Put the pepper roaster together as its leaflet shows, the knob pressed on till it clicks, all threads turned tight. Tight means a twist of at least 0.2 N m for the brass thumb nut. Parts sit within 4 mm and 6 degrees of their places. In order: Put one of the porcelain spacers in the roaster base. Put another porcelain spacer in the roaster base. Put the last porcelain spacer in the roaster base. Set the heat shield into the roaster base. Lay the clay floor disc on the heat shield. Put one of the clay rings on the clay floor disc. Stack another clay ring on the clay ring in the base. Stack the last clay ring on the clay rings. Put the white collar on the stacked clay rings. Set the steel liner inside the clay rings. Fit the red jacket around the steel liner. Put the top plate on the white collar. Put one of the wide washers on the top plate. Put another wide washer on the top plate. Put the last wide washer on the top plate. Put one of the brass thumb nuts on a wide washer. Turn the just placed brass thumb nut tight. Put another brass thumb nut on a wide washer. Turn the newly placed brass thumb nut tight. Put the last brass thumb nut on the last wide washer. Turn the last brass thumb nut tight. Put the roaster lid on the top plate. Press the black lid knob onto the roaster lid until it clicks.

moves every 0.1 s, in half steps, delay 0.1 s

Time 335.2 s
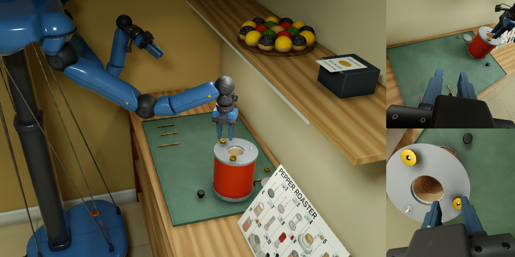C533 R533724577508600497405509530035e454692586 L462681686575555462463487408028e389723703

R456494412483482477500
R442492410482482480500
R432490412483484481500
R429486415484484483500
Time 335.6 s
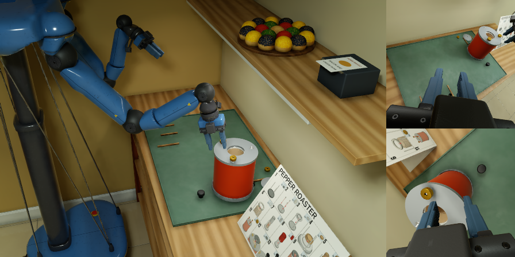C533 R523723558526596487405528515044e442706580 L462681685575555462463487408028e389723703

R430482422485484485500
R431480428485484487500
R444484442488488492500
R459488457491492495500
